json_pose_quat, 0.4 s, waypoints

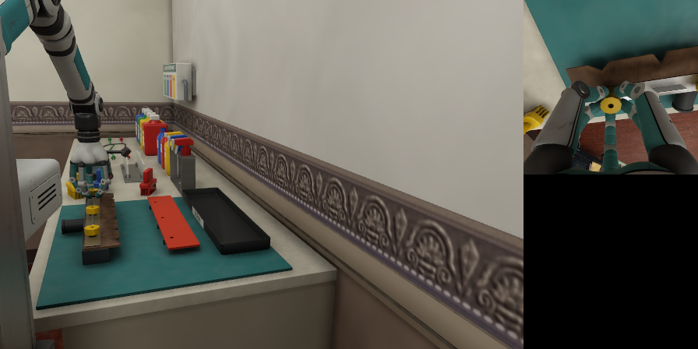R 703 -28 72, 0 0 -100, -62 79 0, 23, tips 0 -19 146, 19 -6 147, 12 16 146, -12 16 146, -19 -5 146. Camera -502 -309 411, 96 -17 -23, -17 -99 3
{"arm": {"position": [0.703, -0.028, 0.072], "rotation": [0.001, 0.326, -0.945, 0.001], "gripper": 0.023, "thumb": [0.000, -0.019, 0.146], "index": [0.019, -0.006, 0.147], "middle": [0.012, 0.016, 0.146], "ring": [-0.012, 0.016, 0.146], "little": [-0.019, -0.005, 0.146]}}

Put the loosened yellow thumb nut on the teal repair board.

{"arm": {"position": [0.703, -0.028, 0.075], "rotation": [0.000, 0.604, -0.797, 0.001], "gripper": 0.008, "thumb": [0.000, 0.006, 0.130], "index": [-0.017, 0.002, 0.121], "middle": [-0.008, -0.011, 0.122], "ring": [0.010, -0.012, 0.120], "little": [0.013, 0.003, 0.121]}}
